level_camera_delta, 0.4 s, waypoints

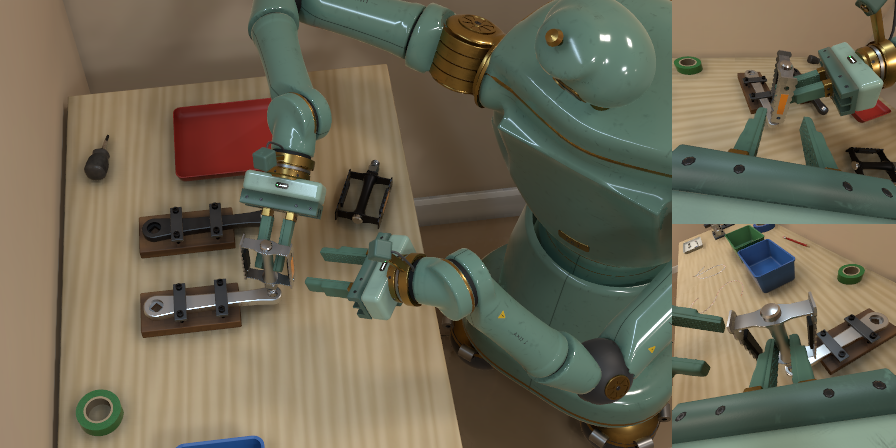R -124 1310 871, -21 51 -84, -97 -1 24, 15. L -48 1286 841, -85 38 37, 40 -1 92, 42. Camera 2216, -2 81 58, 100 2 0

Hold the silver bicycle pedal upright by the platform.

R501509502499500500485 L473512512500501500500
